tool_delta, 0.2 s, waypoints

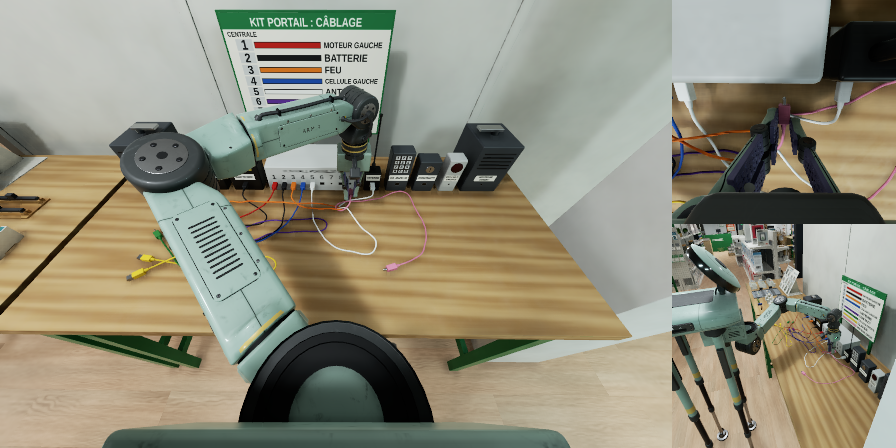R 45 453 504, 0 100 4, 100 0 -1, 14. Base. Head 0 50. Camera 505, 0 77 64, 100 0 0

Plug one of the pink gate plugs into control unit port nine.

R502500500500500500486 B499500500 E499499
